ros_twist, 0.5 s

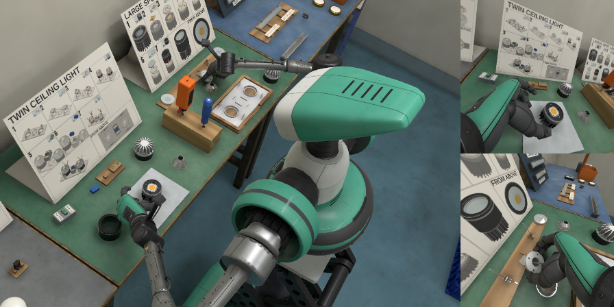R 578 -457 22, 44 11 -89, 5 -99 -10, 45, tips 15 17 124, 23 76 125, 6 77 125, -10 40 61, -21 40 54. L 419 156 83, 12 -81 -58, -99 -14 -1, 55, tips 15 1 124, 15 -94 125, 6 -44 74, -10 -40 66, -22 -39 59. Base. Camera -48 891 1384, 20 -61 -77, -84 -51 18

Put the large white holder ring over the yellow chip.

right_twist: {linear: {x: -0.006, y: -0.001, z: 0.008}, angular: {x: 0.00, y: 0.00, z: 0.00}}
right_gripper: {position: 0.030}
right_thumb: {thumb_x: 0.000, thumb_y: 0.000, thumb_z: 0.000}
right_index: {index_x: 0.000, index_y: 0.000, index_z: 0.000}
right_middle: {middle_x: 0.000, middle_y: 0.000, middle_z: 0.000}
right_ring: {ring_x: 0.000, ring_y: 0.003, ring_z: -0.005}
right_little: {little_x: -0.002, little_y: 0.002, little_z: -0.004}
left_twist: {linear: {x: 0.000, y: 0.000, z: 0.000}, angular: {x: 0.00, y: 0.00, z: 0.00}}
left_gripper: {position: 0.055}
left_thumb: {thumb_x: 0.000, thumb_y: 0.000, thumb_z: 0.000}
left_index: {index_x: 0.000, index_y: 0.000, index_z: 0.000}
left_middle: {middle_x: 0.000, middle_y: 0.000, middle_z: 0.000}
left_ring: {ring_x: 0.000, ring_y: 0.000, ring_z: 0.000}
left_little: {little_x: 0.000, little_y: 0.000, little_z: 0.000}
cmd_vel: {linear: {x: 0.000, y: 0.000}, angular: {z: 0.000}}
